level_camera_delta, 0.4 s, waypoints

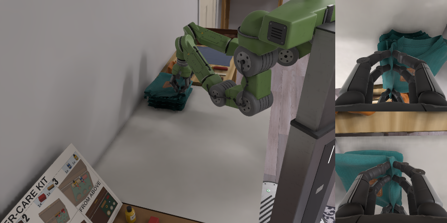R 63 813 1510, -12 99 -1, 95 11 -30, 1, tips 18 -7 146, 18 10 147, -18 8 147, -18 -7 148. L 20 809 1363, -12 99 8, -94 -14 30, 0, tips 19 9 144, 18 -7 143, -18 -7 144, -18 9 144. Base. Camera 916, -3 57 82, 100 5 0

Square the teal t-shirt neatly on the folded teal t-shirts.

R500500500500500500499t500534477i500454463m500453461r500547460 L500493500t500472482i500538471m500538471r500461472 B500500500
